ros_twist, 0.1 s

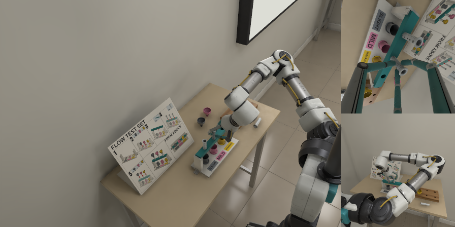R 488 -119 165, 54 -12 -84, 83 -13 55, 16, tips 0 -14 198, 13 7 199, -13 6 199. Base. Camera 107 629 1133, 47 -54 -69, -82 -57 -11

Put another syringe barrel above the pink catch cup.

twist: {linear: {x: 0.001, y: 0.001, z: -0.007}, angular: {x: 0.00, y: 0.00, z: 0.00}}
gripper: {position: 0.001}
thumb: {thumb_x: 0.000, thumb_y: 0.000, thumb_z: 0.000}
index: {index_x: 0.000, index_y: 0.000, index_z: 0.000}
middle: {middle_x: 0.000, middle_y: 0.000, middle_z: 0.000}
cmd_vel: {linear: {x: 0.000, y: 0.000}, angular: {z: 0.00}}
